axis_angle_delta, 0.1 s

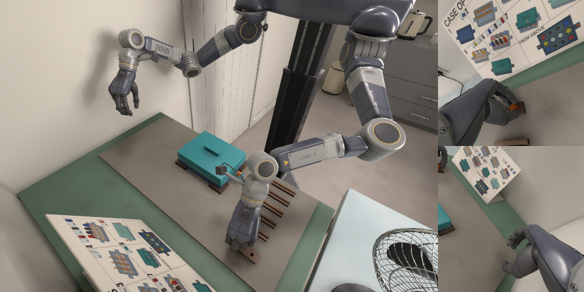R 568 -386 205, 0 1 -100, 94 34 0, 34, tips 15 22 125, 24 71 125, 7 71 126, -10 40 66, -22 39 60. L 656 162 46, 0 0 -100, -96 -26 0, 10, tips 15 -34 125, 24 -59 126, 6 -59 126, -10 -40 66, -22 -39 59. Base. Camera 888 269 656, -57 -43 -70, -62 79 2

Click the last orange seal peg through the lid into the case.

right position: 0.0 0.0 0.0; thumb: 0.0 0.0 0.0; index: 0.0 0.0 0.0; middle: 0.0 0.0 0.0; little: 0.0 0.0 0.0
left position: 0.0 0.0 1.8; gripper: 0.0; thumb: 0.0 -0.9 -0.4; index: 0.0 0.4 -0.1; middle: 0.0 0.4 -0.2; ring: 0.0 -0.1 -0.1; little: 0.0 0.0 0.0
base: 0.0 0.0 0.0
